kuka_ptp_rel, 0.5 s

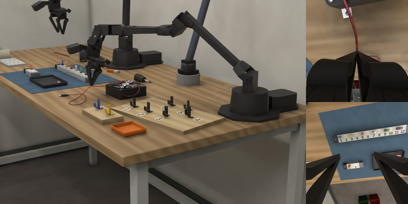R joints 0 -3 98 0 87 1, 395 -470 196, -4 0 -100, 3 100 0, 66. L joints 52 50 42 -7 78 45, 448 8 59, 20 -6 -98, 14 99 -3, 0. Camera 1175 1766 513, -47 -84 -27, -87 49 -1

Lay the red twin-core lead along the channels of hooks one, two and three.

L: PTP_REL {A1 0.51, A2 -6.59, A3 3.51, A4 -0.86, A5 4.44, A6 6.02}
